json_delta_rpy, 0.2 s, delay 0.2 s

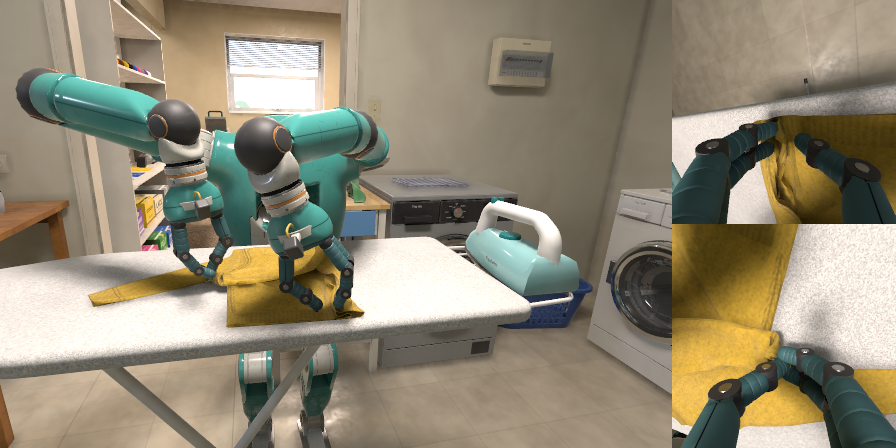R 498 -168 916, 0 14 -99, 36 -92 -13, 0, tips 0 -3 144, 12 2 146, -12 5 147. L 624 9 909, 2 37 -93, -27 -90 -36, 18, tips 0 19 145, 12 -15 146, -12 -18 146. Camera 1115 -94 1165, -94 22 -28, 22 98 2

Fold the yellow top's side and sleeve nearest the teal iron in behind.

{"left": {"position": {"x": -0.6, "y": -1.7, "z": 7.8}, "grip": 0.16}}
